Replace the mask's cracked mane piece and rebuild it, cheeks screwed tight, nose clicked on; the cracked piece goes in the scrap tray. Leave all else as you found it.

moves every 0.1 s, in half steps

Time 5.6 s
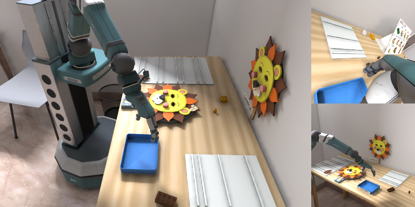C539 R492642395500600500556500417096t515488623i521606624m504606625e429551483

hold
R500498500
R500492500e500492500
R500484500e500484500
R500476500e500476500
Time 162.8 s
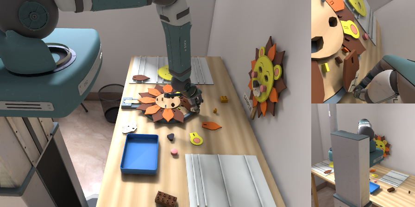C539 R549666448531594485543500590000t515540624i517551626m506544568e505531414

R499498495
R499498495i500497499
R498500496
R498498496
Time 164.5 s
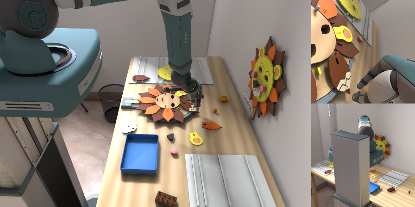C539 R548659448528595485546500589011t515528625i516564627m506544570e505523414

R478494518509516517500m500499503
R473498519510520519500m500500502
R474500517510520519500i500503499
R475500516508518518500t500499500
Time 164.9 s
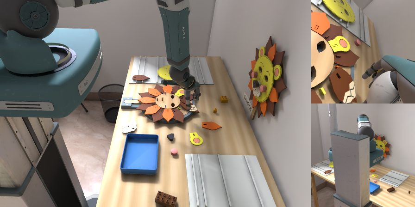C539 R543658452514598489557501582046t515505624i515589626m506543574e503521415

R480500514505516515500
R485498510506512510500t500501500i500499500
R492498507
R496500502501502503500
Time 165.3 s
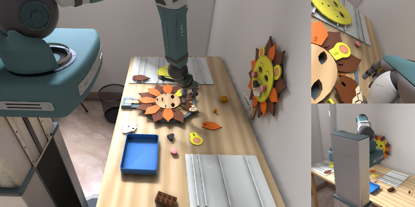C539 R539658454506599492564503577046t515505624i515588625m506544575e502520417

hold
R500500500500500500500
R500500500
R500508500500500500500
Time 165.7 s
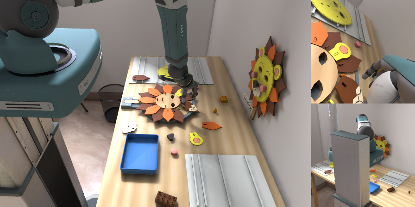C539 R539658454505600492564503577045t515505624i515588625m506544575e502520417

R500516500499502502500
R500520500500502504500
R500520500
R499520497499502502500
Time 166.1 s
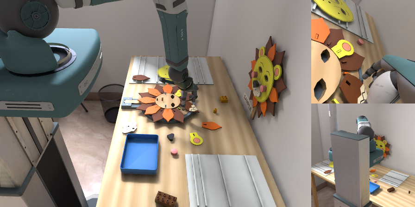C539 R539663454503600491565505576045t515505624i515588625m506544575e502524417

R500516500501502503500
R500510500
R500504500
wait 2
Rt500506500i500495500
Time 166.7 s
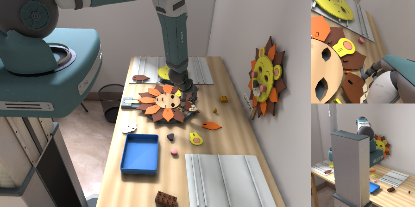C539 R539664454502600491566505575045t515505624i515588625m506544575e502526417

hold
hold
R501502498499500502500t500505500i500495500
Ri500495500
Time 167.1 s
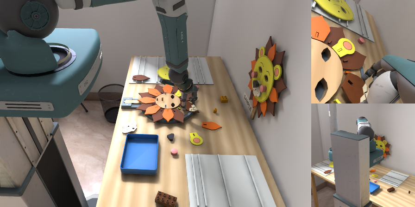C539 R539664454502600491566505575038t515511624i515585625m506544575e502526417

Rt500504500i500495500
Rt500503500i500495500
Rt501501500i501497500
R499502497t501504500i501493500m500500498
Rt501508500i502489500m500500497
R499496497t500509499m500500497
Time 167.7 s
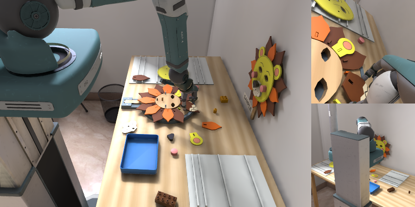C539 R539664454502600491566505575034t515514624i515583625m507544573e502526417

R498486499t500510499i501488499m500500497
R500472500t500511499m500500497
R500464500m500500497
R500468500m500500497
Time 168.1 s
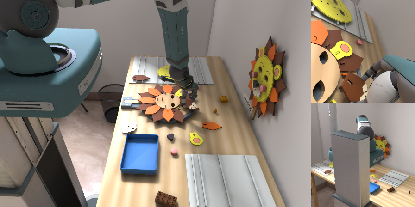C539 R539659454502600491566505575033t515514624i515581625m507544569e502521417

R500484500m500500497
hold
Rm500500497
hold
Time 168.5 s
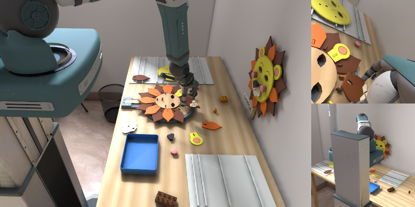C539 R539657454502600491566506575033t515514624i515581625m507544565e502519417

R497490494
R491474483m500501498
R480470466499498497500
R465482443498498496500
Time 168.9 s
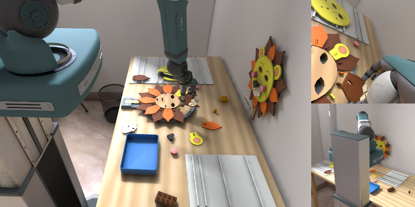C539 R536653450503599490565505576034t515514624i515581625m507545563e502514416

R452496427498498496500
R445502418498498496500
R442502416496498495500
R440500415496498495500
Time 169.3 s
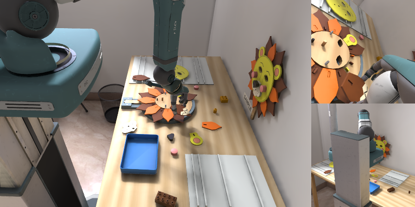C539 R525653433507599489564505576034t515514624i515581625m507545563e503511413

R439500417496498495500
R436500418496498495500
R434502421496496495500
R433502423496498495500
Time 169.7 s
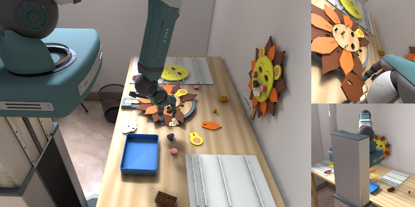C539 R513653418510599487563504577034t515514624i515581625m507545563e506513410

R431502424496498495500
R429500423496498495500
R428500424496496495500
R426502428496496495500
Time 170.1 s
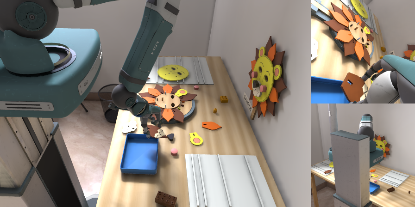C539 R497653400515598484562504579034t515514624i515581625m507545563e509520408

R433504436496498495500
R441508446497498498500
R459518463497498498500
R480530482
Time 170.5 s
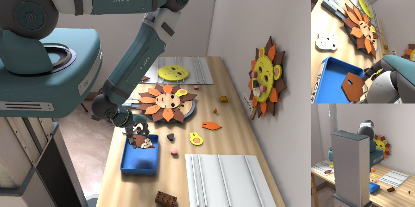C539 R486655390517597482560504580034t515514624i515581625m507545563e510533407

R496530495
R500518500t502512498
hold
hold
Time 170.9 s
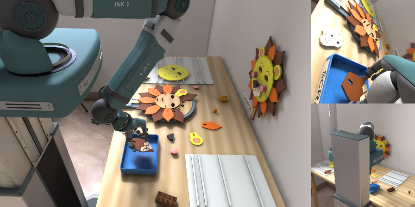C539 R486659390517597482560504580034t516514624i515581625m507545563e510538406

hold
R500510500
R500520500t500511499
R502524501
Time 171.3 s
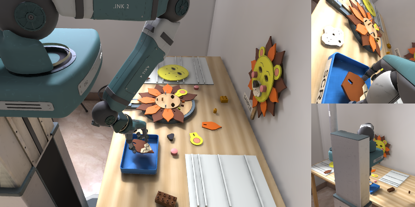C539 R486661390517597482560504580034t516514624i515581625m507545563e510540406

R502524501
R500524500
R500524500
R502522501
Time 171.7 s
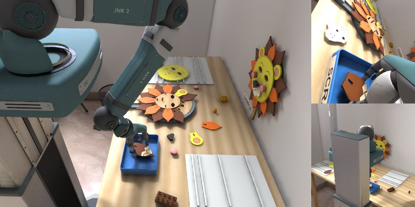C539 R486666391517597482560504580034t516514624i515581625m507545563e510544406

R500520500
R499512502
hold
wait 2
Rt500506500i501495500
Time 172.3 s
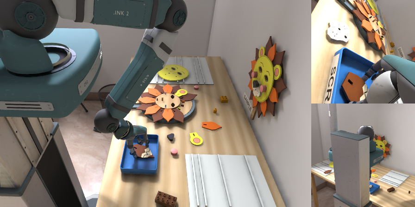C539 R486668391517597482560504580034t516514624i514581625m507545563e509546406

Rt500501500i500500501
Rt500498500i500502500
Rt500496500i500505500
hold
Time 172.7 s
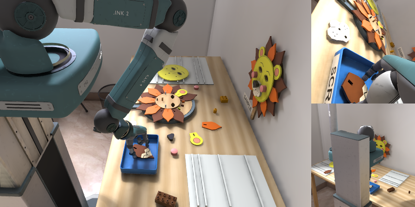C539 R486668391517597482560504580038t516510624i514583625m507545563e509546406

hold
Ri500504500
hold
R501494498
R501482498i501503500
R500466500t500499500i501500500m500499503
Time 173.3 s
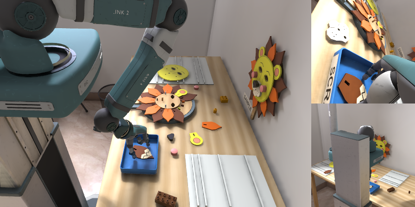C539 R486667391517597482560504580042t516509624i514587625m507545563e510545406

R500448500i501498500m500499507
R500440500m500498507
R500442500t499500500m500500506
R500458500m500500505
